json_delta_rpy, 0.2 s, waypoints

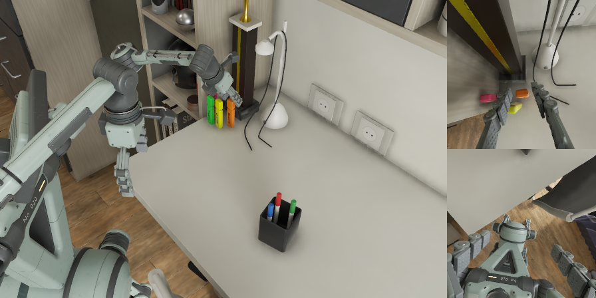R 406 -28 1118, 0 0 -100, 0 -100 0, 116. L 578 444 961, 30 44 -85, 83 -56 0, 42. Camera 638 -619 1786, -5 71 -70, 100 8 0

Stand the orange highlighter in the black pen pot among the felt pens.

{"right": {"position": {"x": 0.0, "y": -0.1, "z": 0.0}}, "left": {"position": {"x": -0.1, "y": -0.1, "z": 0.3}, "rotation": {"roll": 0.0, "pitch": -0.1, "yaw": 0.0}, "grip": 0.14}}
